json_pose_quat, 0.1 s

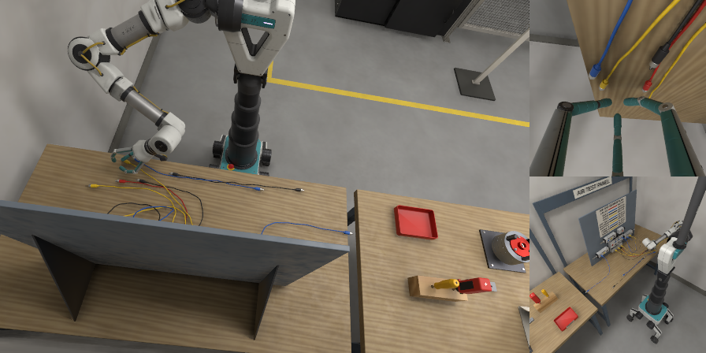R 385 -468 857, 6 -73 -68, 91 -24 33, 27, tips 0 -19 199, 17 10 200, -18 10 200. Base. Camera 911 23 1964, -45 7 -89, -10 99 13
{"arm": {"position": [0.385, -0.468, 0.857], "rotation": [0.346, 0.763, 0.511, -0.195], "gripper": 0.027, "thumb": [0.000, -0.019, 0.199], "index": [0.017, 0.010, 0.200], "middle": [-0.018, 0.010, 0.200]}, "base": [0.000, 0.000, 0.000]}

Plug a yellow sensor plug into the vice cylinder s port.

{"arm": {"position": [0.378, -0.468, 0.851], "rotation": [0.347, 0.758, 0.517, -0.192], "gripper": 0.022, "thumb": [0.000, -0.017, 0.198], "index": [0.013, 0.008, 0.198], "middle": [-0.014, 0.008, 0.199]}}
